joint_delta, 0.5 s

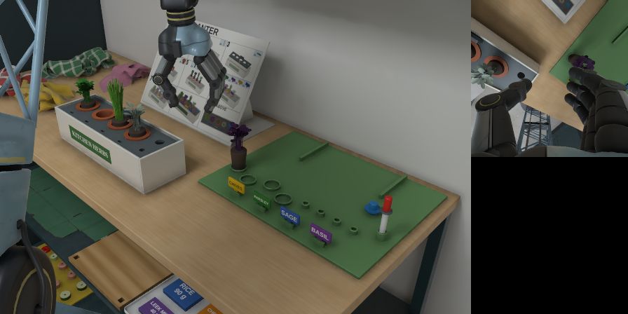R joints -15 29 -14 93 3 58 83, 755 39 204, 2 -7 -100, 14 -99 8, 68, tips 0 -47 176, 30 45 179, 0 45 178, -30 45 178. Torso joints 504. Base. Camera -190 -374 662, 81 27 -51, 31 -95 0

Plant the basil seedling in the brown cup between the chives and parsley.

R593550513460516486420501t500500500i500500500m500500500r500500500 B500500500
